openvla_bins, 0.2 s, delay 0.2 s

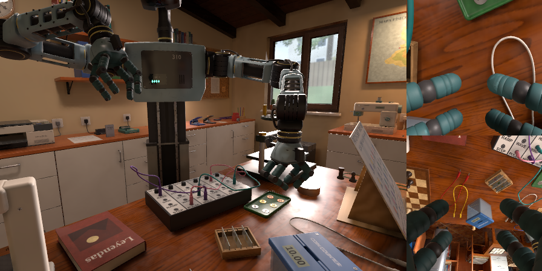R -200 -108 540, 37 92 -8, 56 -16 81, 47, tips 18 -32 131, 19 32 131, -19 32 131, -19 -32 131. L 224 145 596, 1 98 19, 94 -7 33, 20, tips 19 18 109, 19 -18 109, -19 -18 109, -19 18 109. Base. Camera 1135, -1 -98 -18

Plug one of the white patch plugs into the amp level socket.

128 128 128 128 128 128 109 128 128 128 128 128 128 128 128 128 128 128 128 128 128 128 128 128 128 45 128 128 128 128 128 128 128 128 128 128 128 128 128 128 128
